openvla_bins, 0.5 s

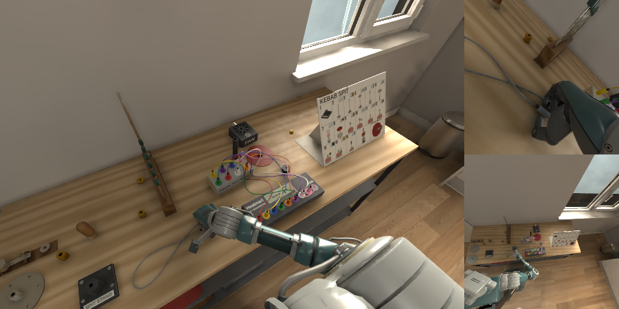R -96 264 756, -1 67 74, -67 -55 49, 14, tips 17 26 106, 17 67 108, 6 43 74, -10 40 66, -22 39 60. Base. Camera 740, 0 -66 -76

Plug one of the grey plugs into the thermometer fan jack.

128 128 128 128 128 128 13 128 128 128 128 125 128 128 128 128 128 128 128 128 128 128 128 128 128
